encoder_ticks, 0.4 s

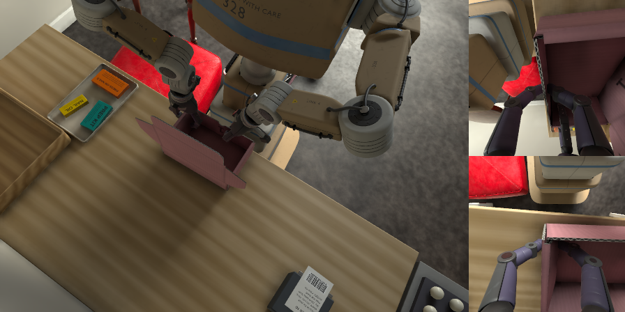R joints 89 8 -111 107 -70 -8 100, 303 -106 31, 0 0 -100, 4 100 0, 19, tips 0 -12 145, 0 24 145. L joints 94 14 -119 118 -41 -13 1, 278 35 54, -1 -38 -93, 100 -8 3, 0, tips 0 5 145, 0 -7 145. Torso joints 513. Base. Camera 698 216 945, -37 -13 -92, -48 88 6
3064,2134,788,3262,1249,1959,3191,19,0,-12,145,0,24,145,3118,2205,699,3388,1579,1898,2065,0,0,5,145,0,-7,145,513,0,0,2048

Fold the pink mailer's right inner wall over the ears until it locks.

3065,2133,788,3262,1247,1960,3191,3,0,6,136,0,-4,134,3114,2204,697,3383,1579,1900,2062,0,0,-19,128,0,30,119,513,0,0,2048
